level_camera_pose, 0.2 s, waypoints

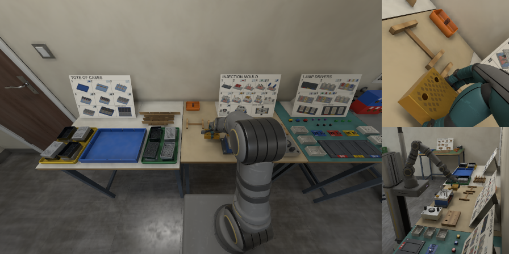R 127 609 496, 0 100 0, 2 0 100, 52, tips 13 6 105, 20 71 105, 6 70 106. Base. Head 0 48. Camera 675, 0 74 67, 100 0 0
R532652374500600500502500600052t500500500i500500500m500500500 B500500500 E500500

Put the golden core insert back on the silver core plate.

R534631374500600500502500600037t501522497i499489499m500488498 B499501500 E501501
